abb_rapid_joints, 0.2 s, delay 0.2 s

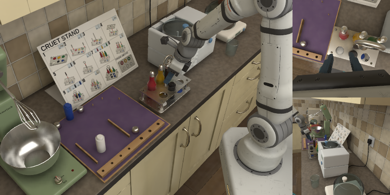R joints 52 11 131 26 23 -53, 359 -321 166, 32 -13 -94, -37 -93 0, 43. Torso joints 580. Base. Camera 449 650 1011, 0 -71 -70, -100 -1 1
MoveAbsJ [52.0,10.8,130.9,26.3,22.9,-53.5], vmax, fine, tool0;
g_MoveTo 42.8;
Set_torso [580.0];
Set_base [0.0,0.0,0.0];

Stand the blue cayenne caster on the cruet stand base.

MoveAbsJ [37.7,17.5,121.7,14.9,22.2,-29.0], vmax, fine, tool0;
